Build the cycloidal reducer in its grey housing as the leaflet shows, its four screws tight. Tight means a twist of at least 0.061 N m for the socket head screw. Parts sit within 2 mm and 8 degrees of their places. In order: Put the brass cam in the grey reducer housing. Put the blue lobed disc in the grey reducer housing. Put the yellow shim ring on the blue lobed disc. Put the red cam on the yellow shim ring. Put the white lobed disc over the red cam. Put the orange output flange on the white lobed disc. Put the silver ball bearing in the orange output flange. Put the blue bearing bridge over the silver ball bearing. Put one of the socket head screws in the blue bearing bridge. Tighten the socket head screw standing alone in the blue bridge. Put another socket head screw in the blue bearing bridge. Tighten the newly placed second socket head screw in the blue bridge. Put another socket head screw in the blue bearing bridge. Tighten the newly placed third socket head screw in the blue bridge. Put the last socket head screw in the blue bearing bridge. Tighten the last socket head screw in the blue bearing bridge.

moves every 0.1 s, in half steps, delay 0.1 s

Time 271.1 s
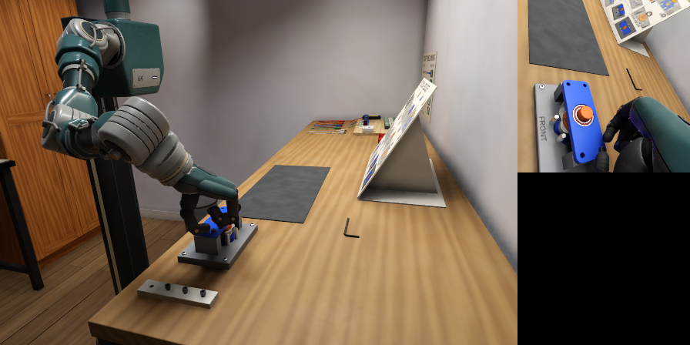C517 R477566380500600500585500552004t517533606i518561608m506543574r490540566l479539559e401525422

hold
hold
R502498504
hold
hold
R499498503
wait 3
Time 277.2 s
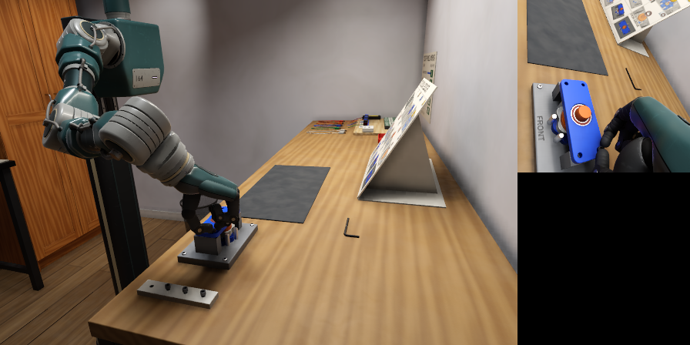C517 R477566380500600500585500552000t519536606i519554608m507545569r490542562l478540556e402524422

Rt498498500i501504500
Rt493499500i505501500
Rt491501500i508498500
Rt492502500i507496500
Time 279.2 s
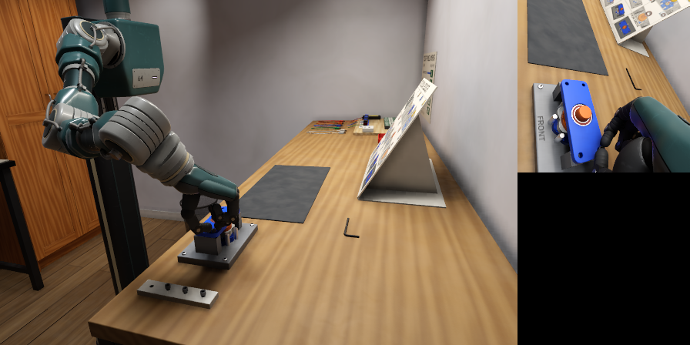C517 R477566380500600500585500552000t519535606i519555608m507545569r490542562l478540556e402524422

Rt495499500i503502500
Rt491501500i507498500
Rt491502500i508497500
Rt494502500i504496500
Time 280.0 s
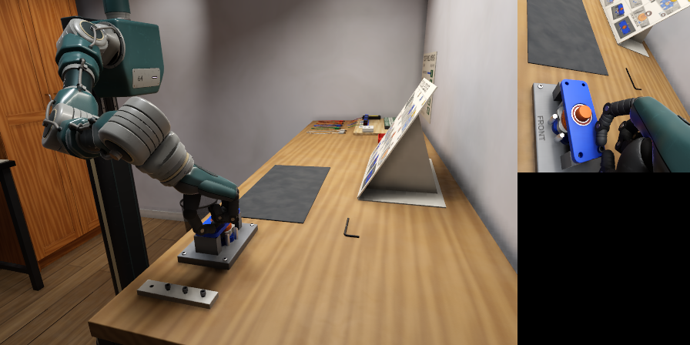C517 R477566380500600500585500552000t511538606i525552607m507545569r490542562l478540556e402524422

hold
Rt505504498
Rt505504497i496496497
Rt506504497
hold
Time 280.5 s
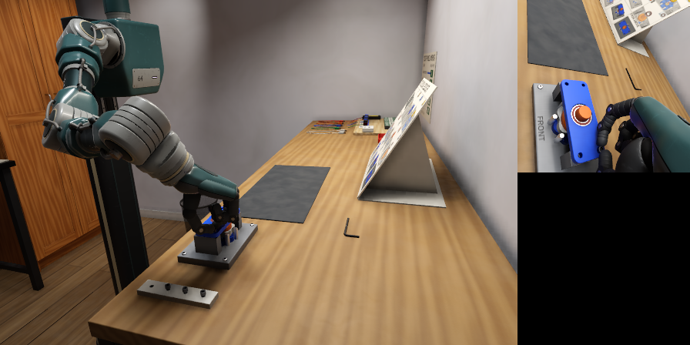C517 R477566380500600500585500552000t514537607i523553609m507545569r490542562l478540556e402524422

Rt505506497i498495497
hold
hold
Rt502504497i500496497
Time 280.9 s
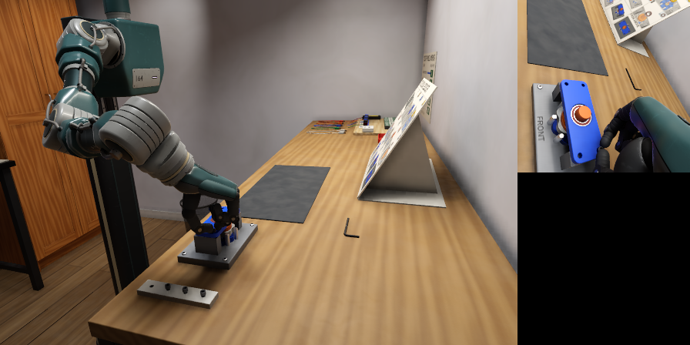C517 R477566380500600500585500552000t517536607i519554609m507545569r490542562l478540556e402524422

Rt502500498i500501499
Rt503497499i500505500
hold
Rt500497500
hold
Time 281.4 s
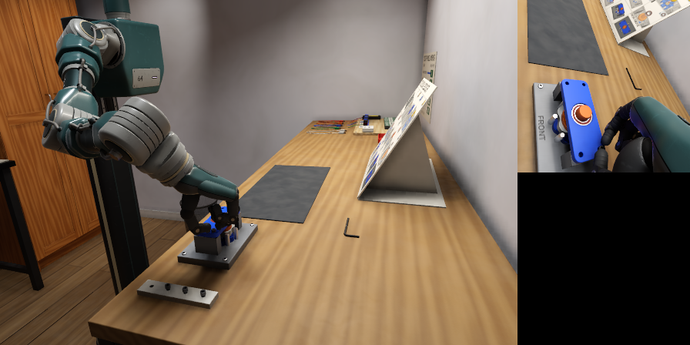C517 R477566380500600500585500552002t520534606i519558608m507545569r490542562l478540556e402524422

Rt498500500
Rt500501500
Rt500500501i500501500m500500502r500499501l500500501
Rt499499501i499502500m500499504r500498504l500500502
Ri499502499m499499504
Rt499498500i499503499r500500502
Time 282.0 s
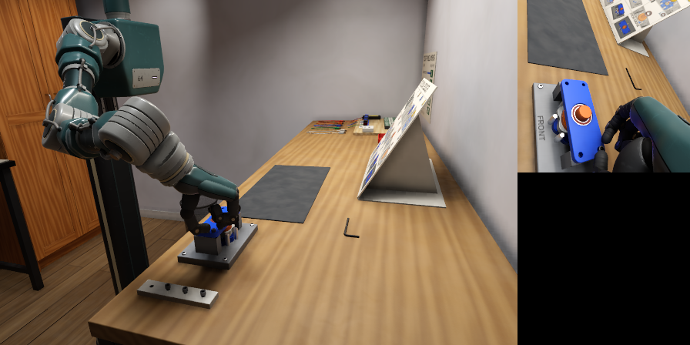C517 R477566380500600500585500552004t519533606i518560608m507544572r490541563l478540557e402524422

Rm500500501r500500501l501499502
hold
R497500504
hold
R499500503
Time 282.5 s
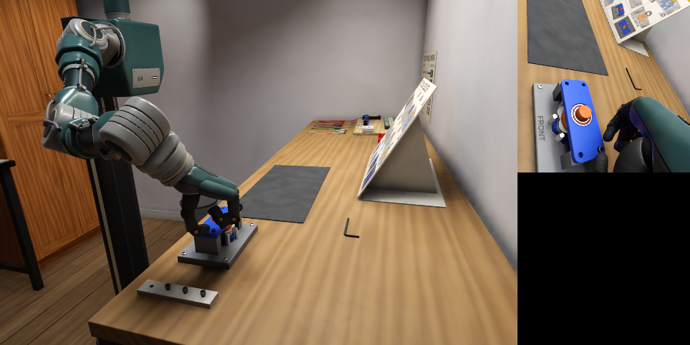C517 R477566380500600500585500552007t518531606i518563608m506544574r490540566l479539559e402524422

R499500503
hold
hold
R499500503
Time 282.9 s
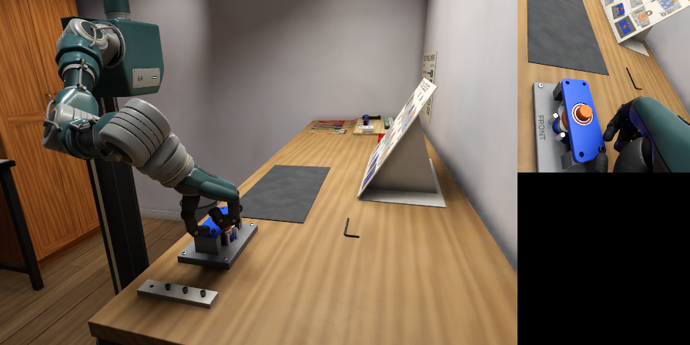C517 R477566380500600500585500552007t518531606i518563608m506544574r490540566l479539560e402524422

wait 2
R497500504
hold
Ri500501501
R499502503
hold
R497498504
hold
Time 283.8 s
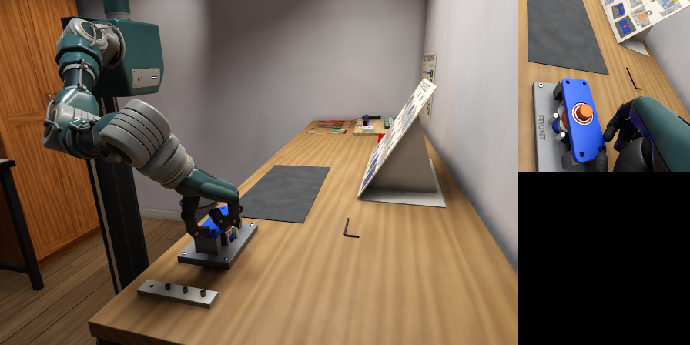C517 R477567380500600500585500552007t518531606i518563607m506544574r490540566l479539560e402524422

R499498503
Ri499501501
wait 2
Rt499504500i500497500
Rt500505500i501495500
Rt500504500i501495500
Ri500495500
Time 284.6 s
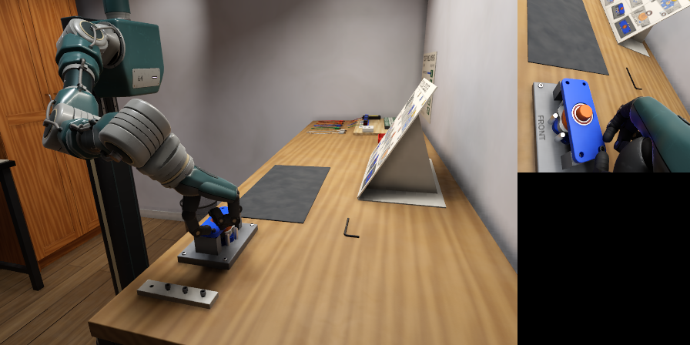C517 R477567380500600500585500552003t517534606i518560608m506544574r490540566l479539560e402524422

Rt500498500i500499500
Rt500500498i500499498m500500499r500500498l500500499
Rt500501498i500499498m500500497r500500497l500500497
Rt501504498i501496498
Rt501504499m500500497r500500497l500500497
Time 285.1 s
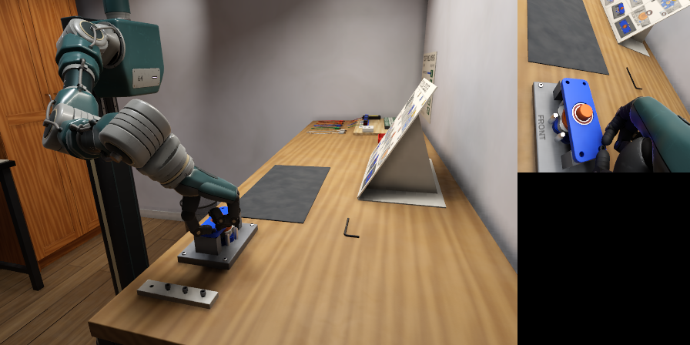C517 R477567380500600500585500552000t517535605i519556606m507544573r491540564l479539558e402524422

Rt500502500i500498500m500500497r500500497
Rt500502500m500500497l500501498
R498502505i500498500r499501499
Rt501503499
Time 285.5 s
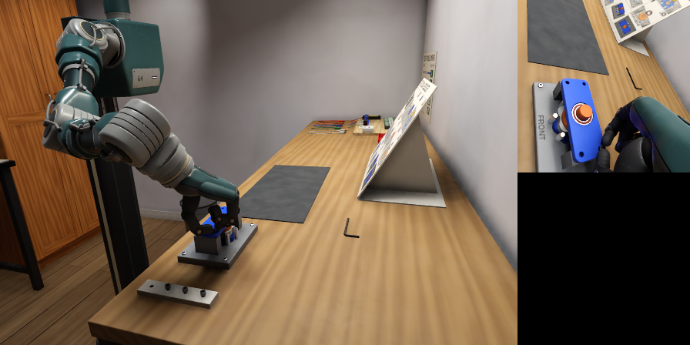C517 R477566380500600500585500552000t517536605i519555606m507544568r491540561l479540555e402524422

R499502503r500501499
hold
hold
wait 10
R498502505500504500500
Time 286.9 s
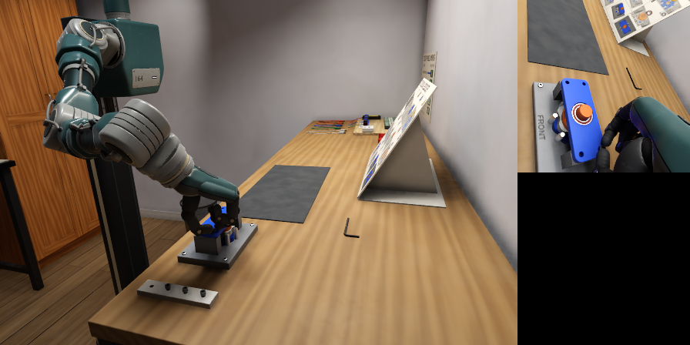C517 R477567380500600500585500552000t518536605i519555607m507544568r490541560l478540554e402524422

R497502504500514500500
R497502504500526500500
R497502504498530501500
R500504504498532501500
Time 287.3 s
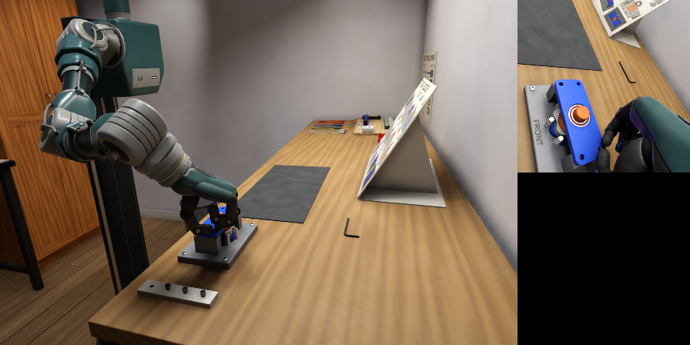C517 R477566380500600500591500540000t517536605i519555607m507544568r490541560l478540554e399527423

R500504504500532500500
R500504504500532500500
R499502503500530500500
R499502503500530500500
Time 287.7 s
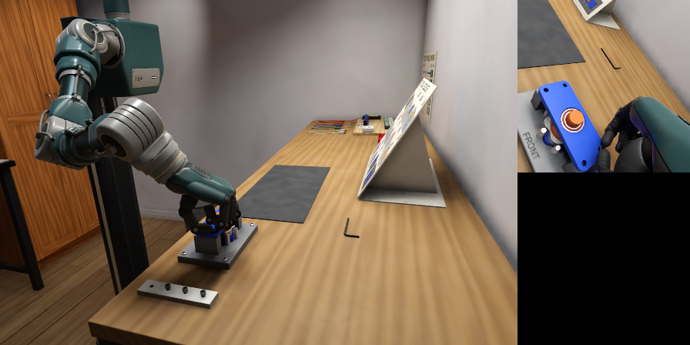C517 R477566380500600500598500518000t517536605i519554607m507544568r490541560l478540554e394531425

R499504503500532500500
R498504505500532500500
R498502505500532500500
R500502504500532500500
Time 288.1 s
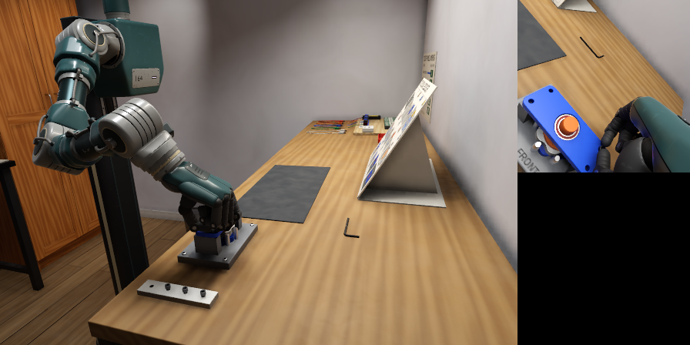C517 R477566380501600500600499495000t517536605i519554607m507544568r490541560l478540554e391534428

R500504504501530502500i500498499
R499504503499530503500
R497504504498532501500
R497502504500532500500
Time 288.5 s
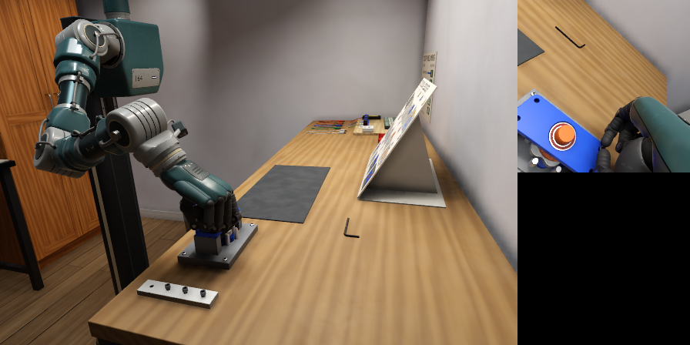C517 R477566380500600500596500473000t517536605i519554607m507544568r490541560l478540554e389537431

R499502503500532500500
R499504503500528500500t502504499i501497499m500500499
R500504504500516500500
Rm500501498r499501499l500500499
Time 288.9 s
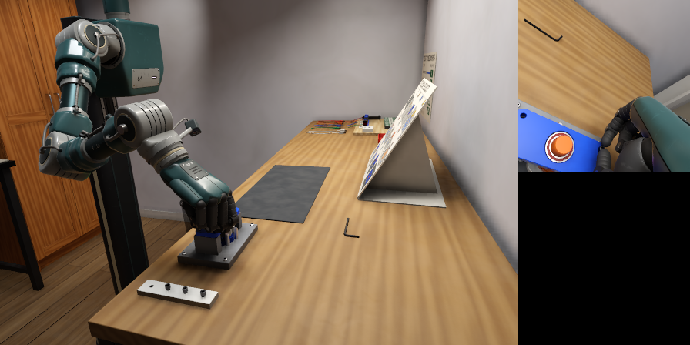C517 R476566380501600500588499453000t517536605i519555607m507544567r490541560l478540554e389540434

hold
hold
R500504504501506502500
R498502505501526502500t502505498i500496498m500500499r500500499l501501499
R498502505498544501500
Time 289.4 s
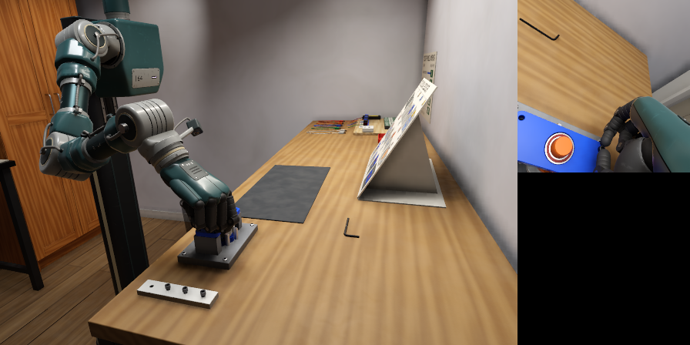C517 R476566380501600500587500451000t517536605i520554607m507545566r490542559l478540554e389540434

R497504504498552501500t502506498m500500499r500501498l500501499
R497504504500554500500
R500504504501554502500
R500502504501556502500
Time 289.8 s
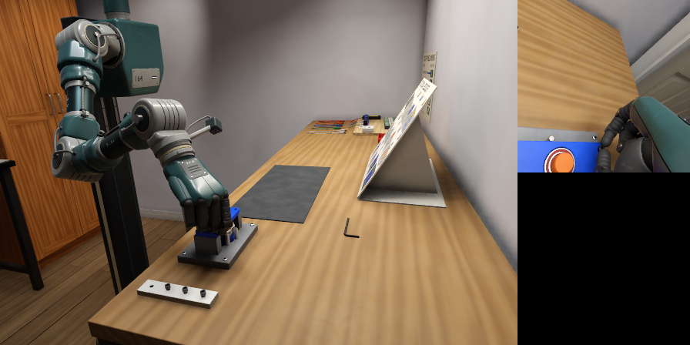C517 R476566380501600500564499424000t516536605i519554607m507545565r490543557l478542552e393544439

R499502503499558503500
R497504504498558501500
R498504505498562501500
R498502505501568502500t504506498i501496498m500500499r500500499l500500499
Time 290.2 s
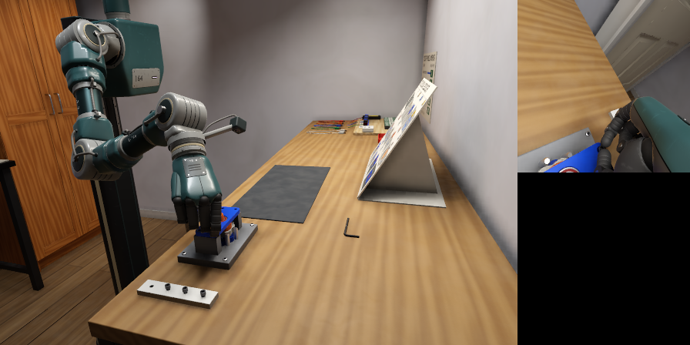C517 R475566380501600500528500404000t516536605i519554607m507545565r490543557l478542552e401546444

R498502505501572502500
R498502505501574502500
R498502505499572503500
R500502504499570503500
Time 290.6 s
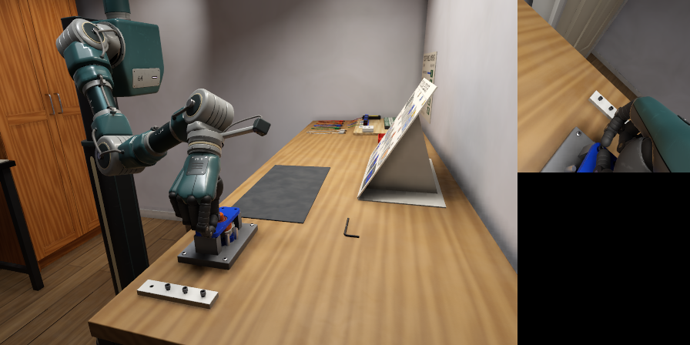C517 R475566380501600500476501403000t517536606i519554606m507545564r490543556l478542551e414544449

R500500504501570502500
R497500504501566502500
R497502504499558503500
R497502504499554503500
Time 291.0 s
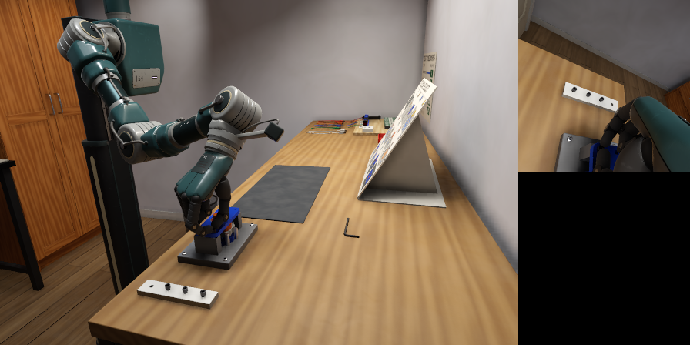C517 R475566381501600500432501427000t517536605i519554607m507545564r490543556l478542551e428536450

R498502505500552500500
R498500505500550500500
R497500504501534502500
hold
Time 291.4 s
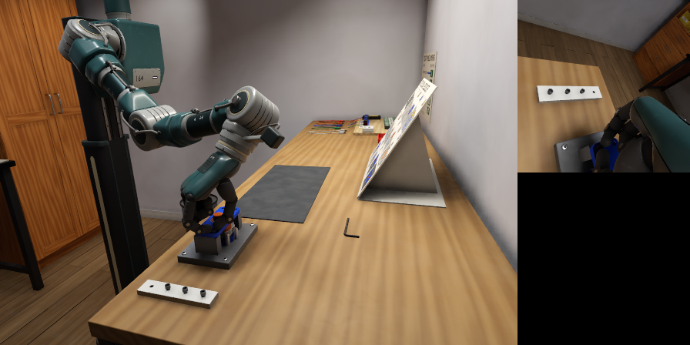C517 R475566381501600500409501458000t518536606i519554607m507545564r490543556l478542551e436528449

hold
R497498504t502506497m500500499
Rt501502499i500499499
Rt499500500i500501500m500500501
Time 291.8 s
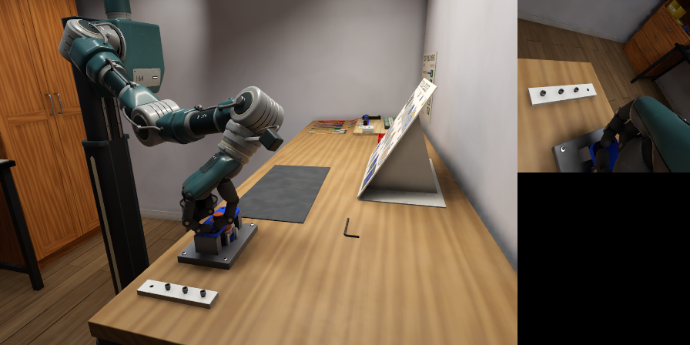C517 R475566382500600500407500463000t518536606i519554607m507545563r490543556l478542551e438526448

Rt500499500m500500501
Rt500498500i500502500
Rt500497500i500503500
Rt500497500
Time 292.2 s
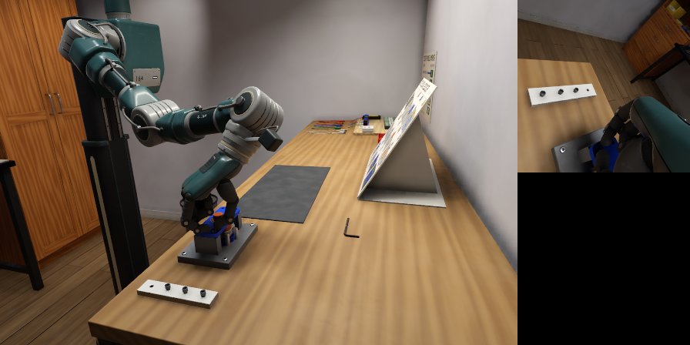C517 R475566382500600500407500463001t518534606i519556606m507545564r490543556l478542551e437526448

Ri499504500m500499502r500499502l500500501
Rt500500501i499503501m500499505l501498503
Rm500500506r500498506l501497504
Rt500501500m500500506r500500504l501499505
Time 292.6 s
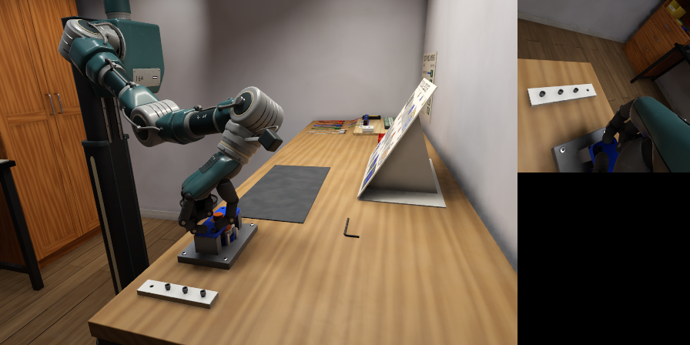C517 R475566382500600500407500463004t518533606i518560607m507544567r490541559l478540553e437526448

Ri500501501m500500505r500500503
Rr500500502l501500503
R499498503500498500500r500500502l500500502
R501498502500482500500m499500501r500500502
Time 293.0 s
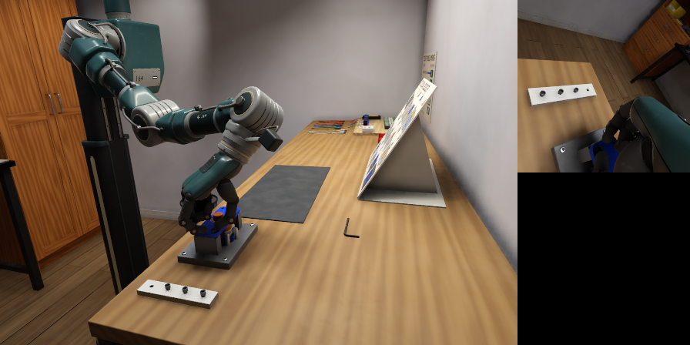C517 R475566382500600500407500463004t518533606i518561608m507544573r490541563l479539558e437526448

R500498500499462498500r500500502l500500501
R500498500499452498500m500500501
R501498502500448500500r500499501
R501500502500444500500
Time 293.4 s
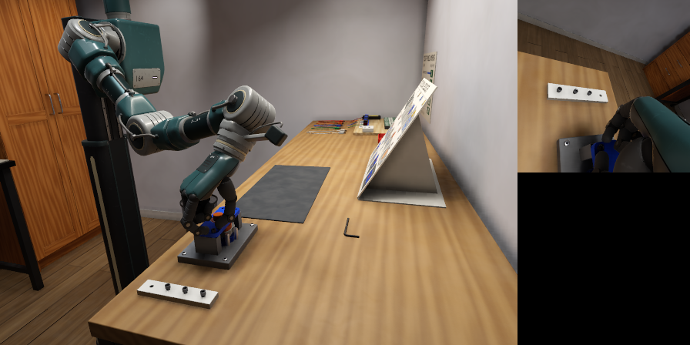C517 R475566381500600500421500438004t518533606i518561608m506543574r490541565l478539559e433532450

R501500502499442498500
R501500502499440498500
R500498500500440500500
R498498501500440500500
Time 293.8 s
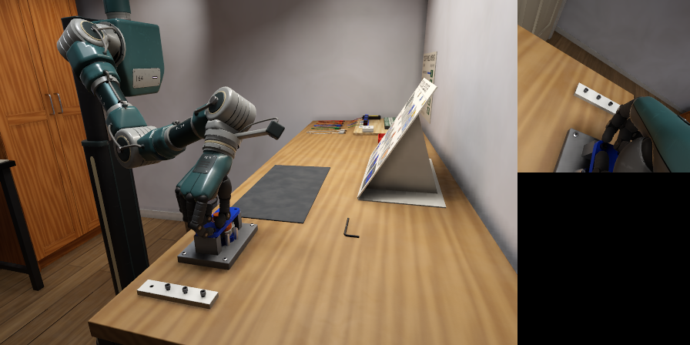C517 R476566381500600500456500410004t518533606i518561608m506543574r490540566l478539559e423540451

R501500502499438498500
R499500503499438498500
R499500503499440498500
R499498503500512500500t498498501
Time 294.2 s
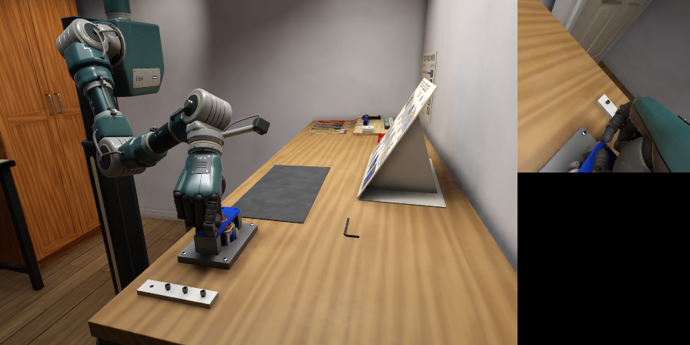C517 R476566381500600500500500400002t518535605i518561608m506543574r490540566l478539559e412545450

Rt499497501
Rt500499501
hold
hold
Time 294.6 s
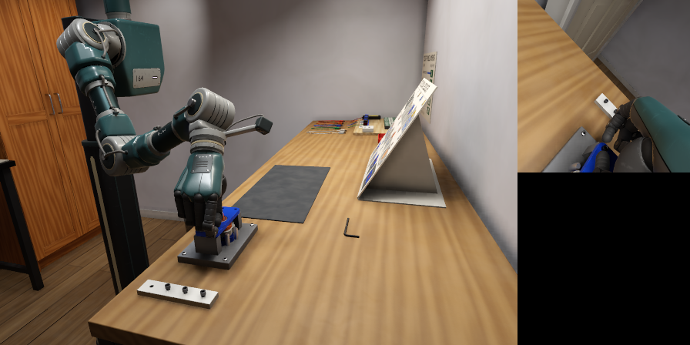C517 R477566381500600500490500401003t517534606i518561608m506543574r490540566l478539559e414545451

R497500504500506500500t500495500i499503499
R499500503500508500500t500488501i499509499
R500500504498508501500t499485501i498509500
R501502506498508501500t499484501i499506500
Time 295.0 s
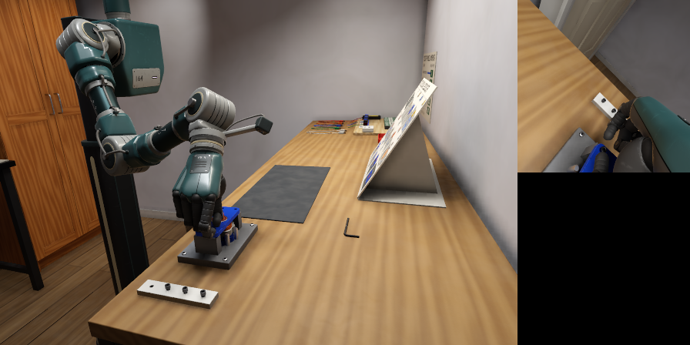C517 R476565380500600500486500401010t518531606i518567607m506544574r490540566l478539559e415545451

R501502511500508500500t499485501
R503502514500508500500t499485501
R503502514500508500500t500486501
R503506514498508501500t500488500
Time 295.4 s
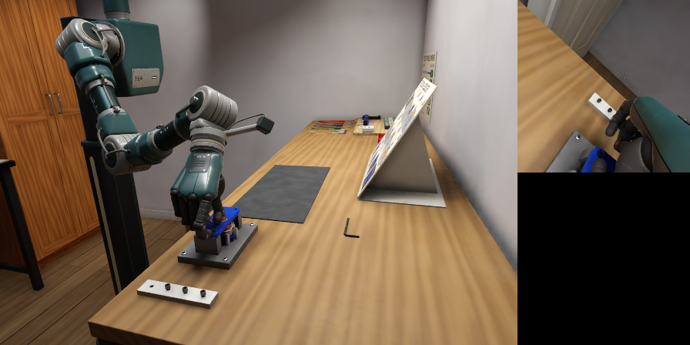C517 R476565380500600501480501402022t517520607i517571607m506544574r490540566l478539559e416544450

R498506505498508501500
Rt500499499
Rt500501499
Rt499503498
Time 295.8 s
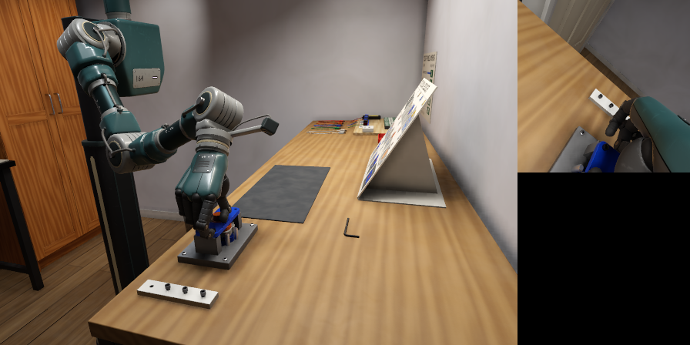C517 R477566381500600501476501403027t519515607i517571607m506544574r490540566l478539559e418543452

Rt499504498
R499498503500500500500t498504498
Rt498504498
Rt498503499
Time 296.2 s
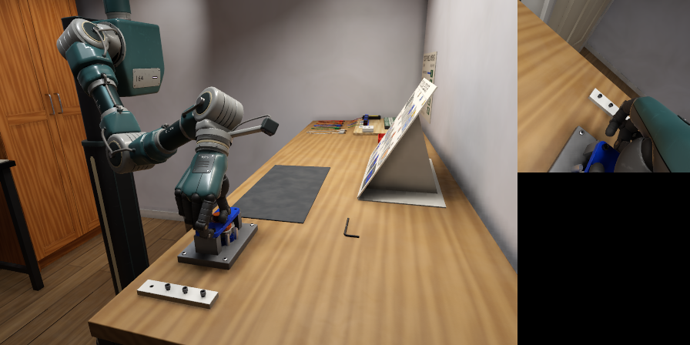C517 R477566381500600501475501403023t519520605i517571607m506544574r490540566l478539559e418543452

Rt499503499
Rt498502499
Rt498502500
hold
Rt497501501
R496498502
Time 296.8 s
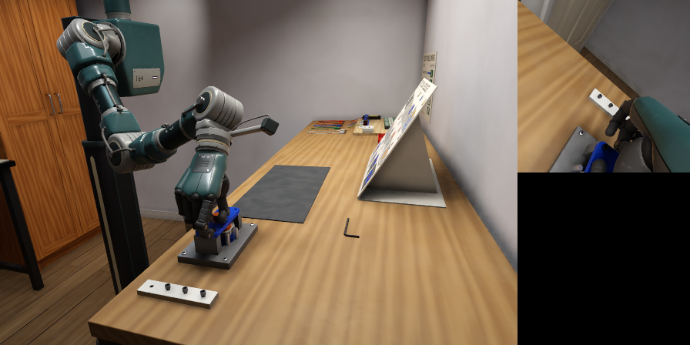C517 R477566381500600501475501403019t518523605i517571607m506544574r490540566l478539559e418543451

Rt497500501
R496498502t497500501
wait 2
R497500504500496500500t497500500
R496500502500476500500
R496500502499454498500
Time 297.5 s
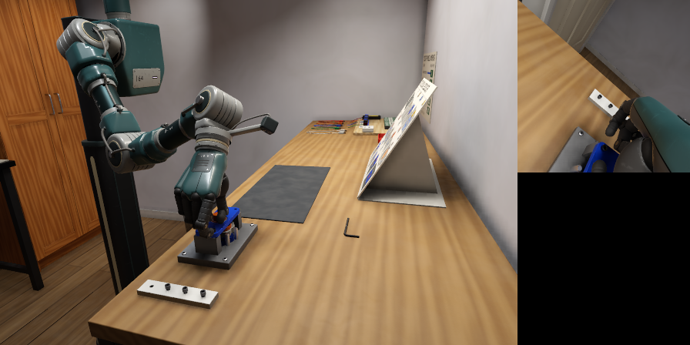C517 R477565381500600501478501402019t517523606i517571607m506544574r490540566l478539559e418543451

R495502503499444498500
R496502502497444499500
R498500501497444499500
R498498501499444498500
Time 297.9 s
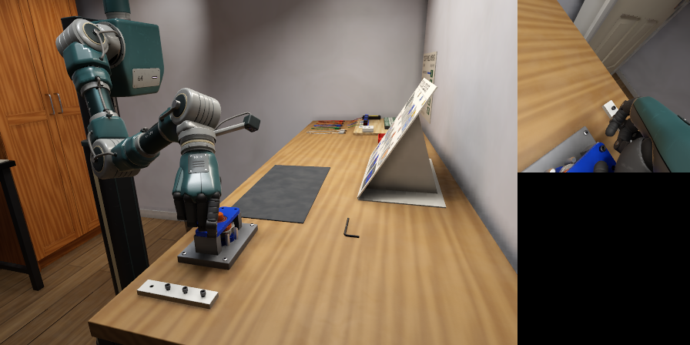C517 R476565381500600501517501402019t515523606i517571607m506544574r490540566l478539559e409546449

R499498503499444498500t501500500
R499496503499446498500t502500500
R499496503500446500500
R499496503500448500500
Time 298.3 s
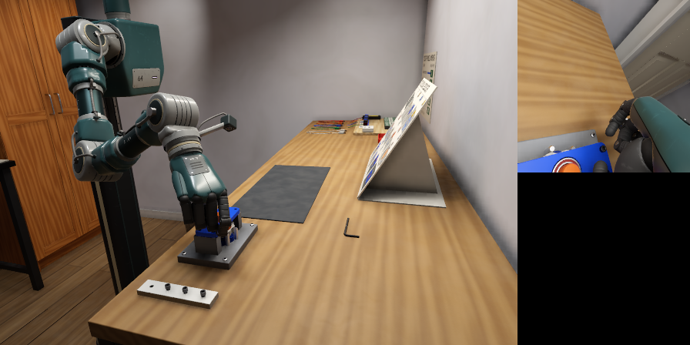C517 R476565381499600500556501417019t516523606i517571607m506544574r490540566l478539559e399547445

R499498503501450497500
R499498503501450497500
R499498503499450498500
R499498503499448498500
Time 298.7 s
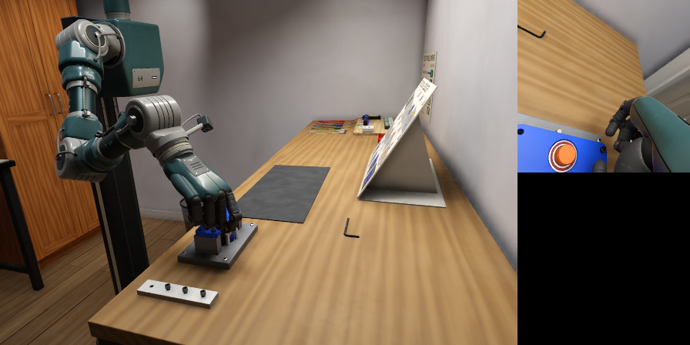C517 R476565381499600500583501444019t517523606i517571607m506544574r490540566l478539559e393544439

R497498504502448499500
R498496501502448499500
R498496501500448500500
R498498501499446498500
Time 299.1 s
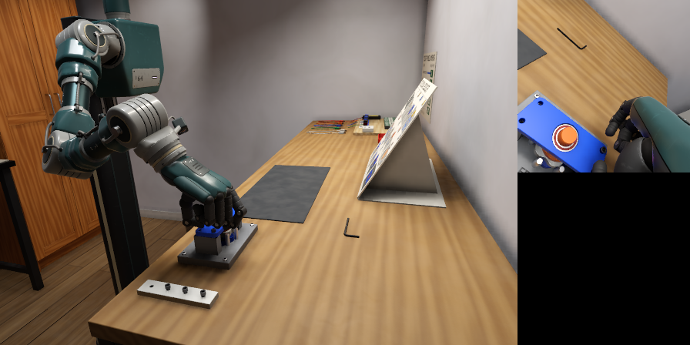C517 R476565381499600500598501480019t517523606i517571607m506544574r490540566l478539559e391539433

R499498503499444498500
R499498503500444500500
R497498504500446500500
R497496504499456498500
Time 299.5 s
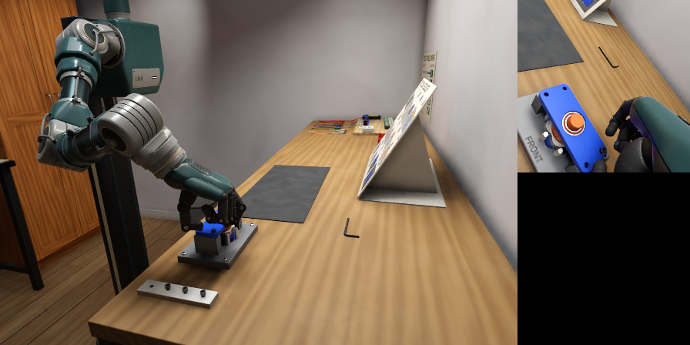C517 R476565381499600499598501522019t517523606i517571607m506544574r490540566l478539559e394533427

R499496503499478498500
R498498501500494500500
hold
hold
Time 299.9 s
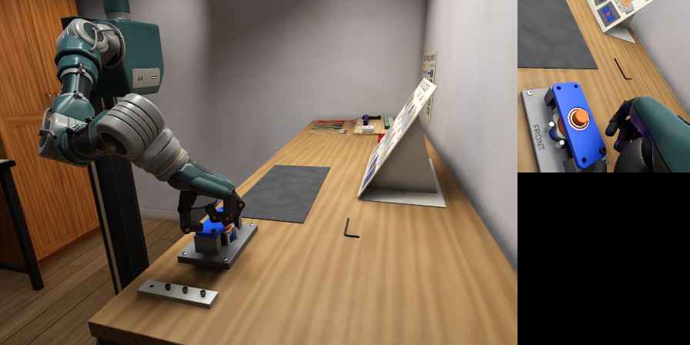C517 R476565381500600499593501537019t517523606i517571607m506544574r490540566l478539559e397529425

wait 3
R498498505t501505500i501495500
hold
Ri500495500
Rt500502500i500495500
